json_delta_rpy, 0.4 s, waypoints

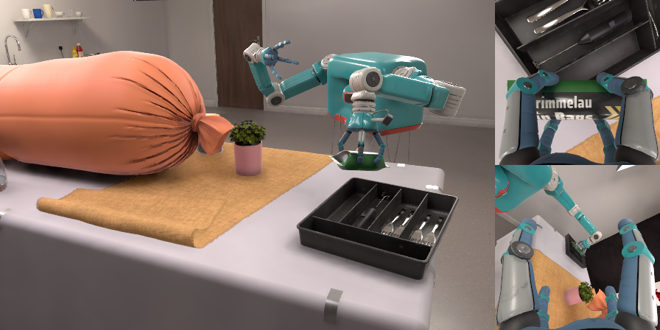R 390 -84 323, -28 96 -7, 92 29 25, 126, tips 0 -73 123, 72 0 123, 0 72 123, -72 0 123. L 481 627 127, 18 26 -95, 55 77 32, 68, tips 0 42 123, 41 0 123, 0 -40 123, -39 0 123. Camera 1124 1551 516, -30 -89 -34, -94 33 -3

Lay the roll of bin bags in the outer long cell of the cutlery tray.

{"right": {"position": {"x": -0.4, "y": -0.3, "z": 0.1}, "rotation": {"roll": 0.0, "pitch": -0.1, "yaw": 0.1}}, "left": {"position": {"x": 45.1, "y": 38.2, "z": -9.6}, "rotation": {"roll": -13.5, "pitch": -1.2, "yaw": 22.4}, "grip": 0.42, "thumb": {"thumb_x": 0.0, "thumb_y": -15.5, "thumb_z": -3.0}, "index": {"index_x": -25.0, "index_y": 0.0, "index_z": -7.0}, "middle": {"middle_x": 2.0, "middle_y": 22.0, "middle_z": -6.0}, "ring": {"ring_x": 22.6, "ring_y": 0.0, "ring_z": -5.9}}}
